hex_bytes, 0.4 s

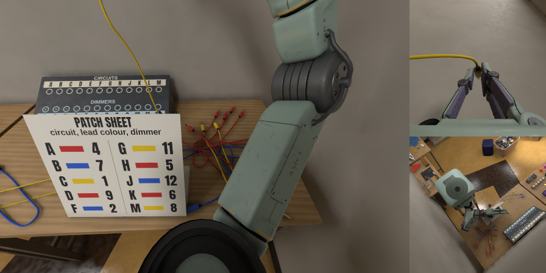R -188 -213 468, -77 -18 61, 15 -98 -11, 15. Base. Head -2 47. Camera 1313, 0 73 68, 100 0 0

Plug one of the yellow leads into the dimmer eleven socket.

A70749ADA80C8157E9FEF800800800800800
